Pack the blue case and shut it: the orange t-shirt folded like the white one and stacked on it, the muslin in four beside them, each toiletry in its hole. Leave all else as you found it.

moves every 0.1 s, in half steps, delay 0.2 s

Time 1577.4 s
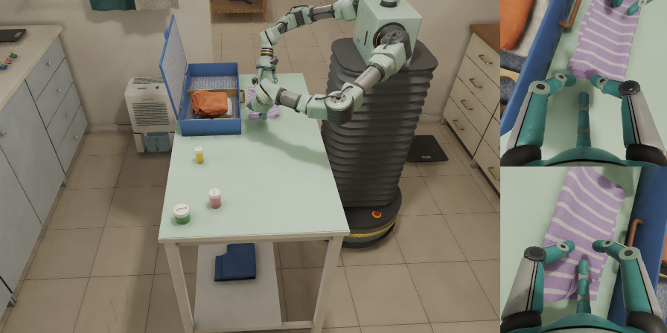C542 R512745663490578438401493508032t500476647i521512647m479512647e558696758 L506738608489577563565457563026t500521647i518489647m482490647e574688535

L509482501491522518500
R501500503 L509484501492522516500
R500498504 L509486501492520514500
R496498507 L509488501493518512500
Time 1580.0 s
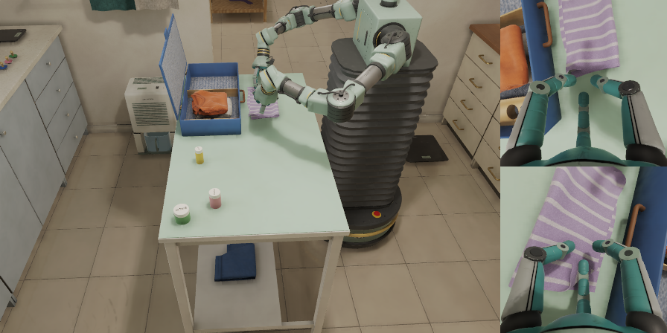C542 R508747668490578438401493508032t500476647i521512647m479512647e559696759 L510731608488583555594491533026t500521647i518489647m482490647e575685534

R489498514
R489496514
R488496516
R488496516
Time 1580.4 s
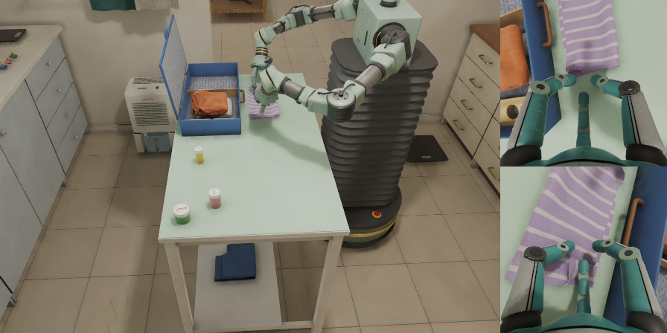C542 R506747671490578438401493508032t500476647i521512647m479512647e559696760 L510731608488583555594491533026t500521647i518489647m482490647e575685534

R487498518
R486498519
R485498521
R485496521
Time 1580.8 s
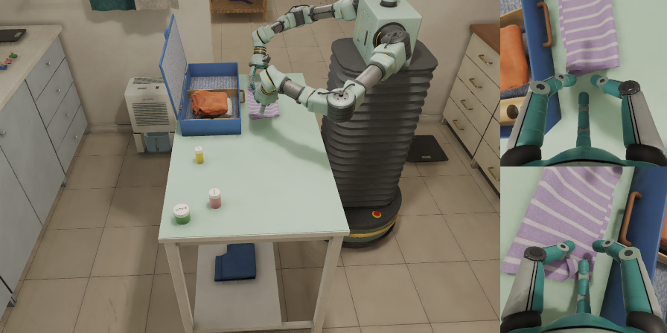C542 R503747673490577438401493508032t500476647i521512647m479512647e559696760 L510731608488583555594491533026t500521647i518489647m482490647e575685534

R483496520
R483496520
R483496520
R485498521
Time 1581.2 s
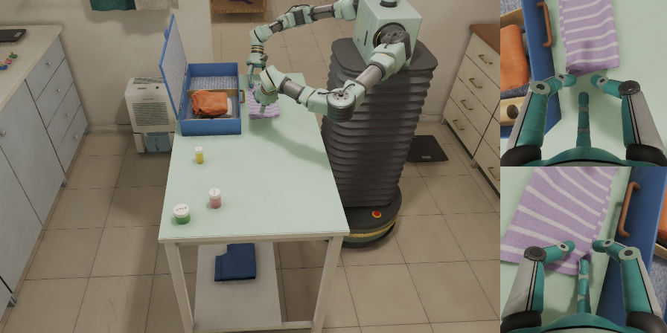C542 R500747676490578438401493508032t500476647i521512647m479512647e559695760 L510731608488583555594491533026t500521647i518489647m482490647e575685534

R487496520
R490494520
R491488518
R494482517
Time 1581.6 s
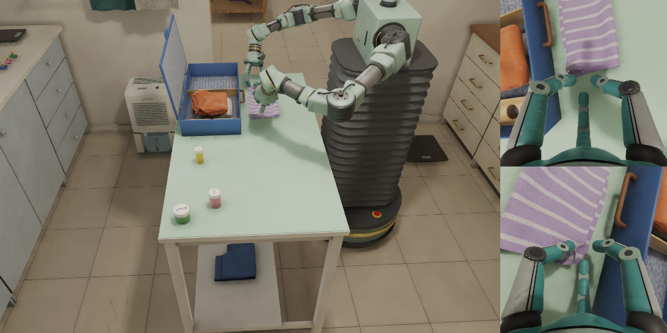C542 R497747680490578438401493508032t500476647i521512647m479512647e559695760 L510731608488583555594491533026t500521647i518489647m482490647e575685534

R495478516
R497476512
R500474507
R502474504
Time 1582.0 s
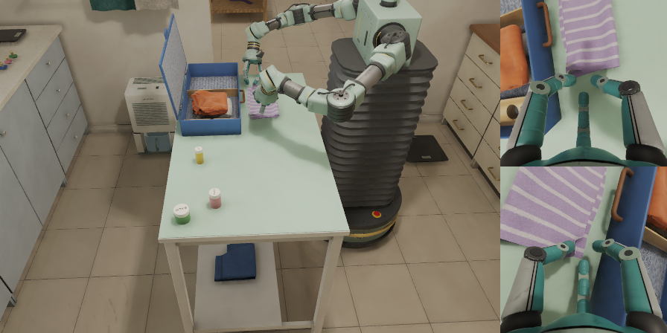C542 R496745683490578438401493508032t500476647i521512647m479512647e559694761 L510731608488583555594491533026t500521647i518489647m482490647e575685534

R504476500
R507478500
R507478500
R509478501
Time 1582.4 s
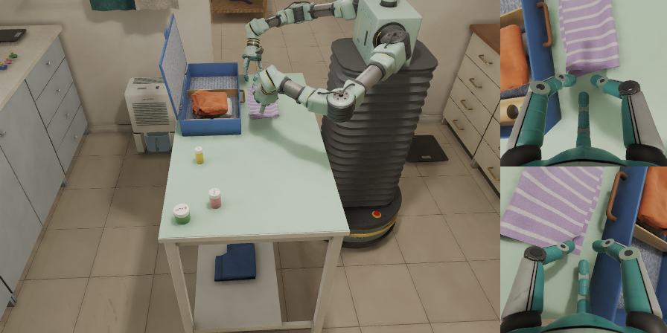C542 R496741684490578438401493508032t500476647i521512647m479512647e559692762 L510731608488583555594491533026t500521647i518489647m482490647e575685534

R509478501
R511480502
R511482502
R511482502
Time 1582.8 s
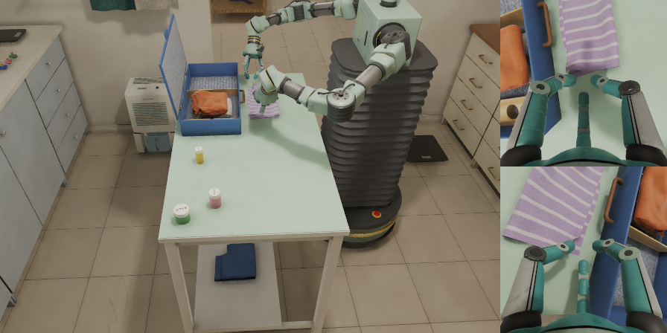C542 R497738683490578438401493508032t500476647i521512647m479512647e559690763 L510731608488583555594491533026t500521647i518489647m482490647e575685534

R510484499
R510486499
hold
R504494500
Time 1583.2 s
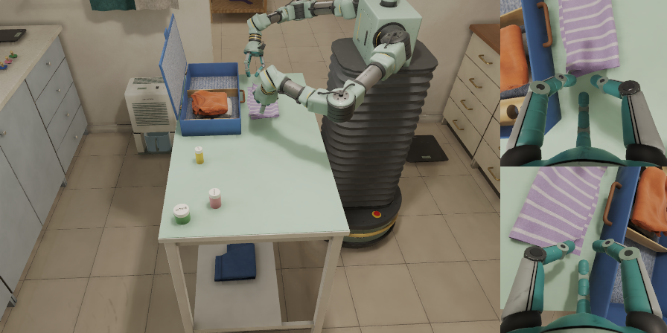C542 R498736684490578438401493508032t500476647i521512647m479512647e560689764 L510731608488583555594491533026t500521647i518489647m482490647e575685534

hold
hold
R507500497
R512504491
R520508487
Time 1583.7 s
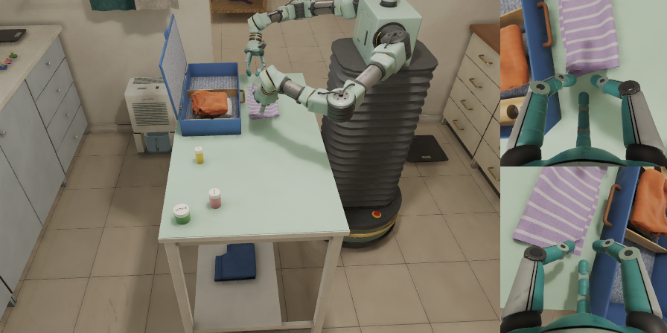C542 R498735684490578438401493508032t500476647i521512647m479512647e560689765 L510731608488583555594491533026t500521647i518489647m482490647e575685534

R524510484
R527512484
R527514484
R524512484
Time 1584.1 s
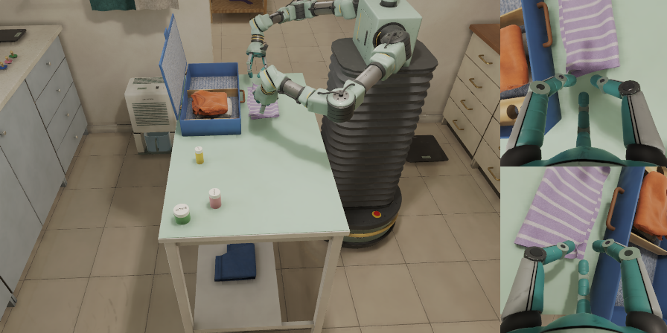C542 R501737682490578438401493508032t500476647i521512647m479512647e560689765 L510731608488583555594491533026t500521647i518489647m482490647e575685534

R520510487
R514504492
hold
hold
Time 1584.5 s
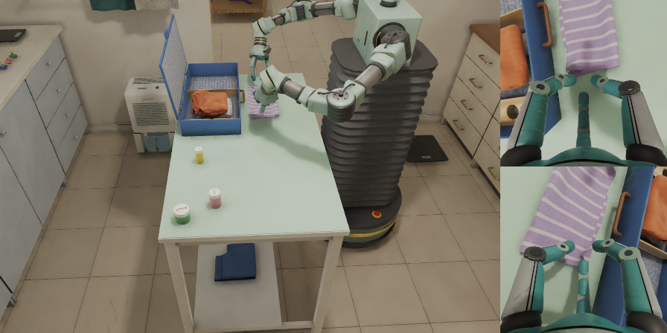C542 R504739679490578438401493508032t500476647i521512647m479512647e561691765 L510731608488583555594491533026t500521647i518489647m482490647e575685534

hold
R507500497
R510504495
R514506492
R514506492
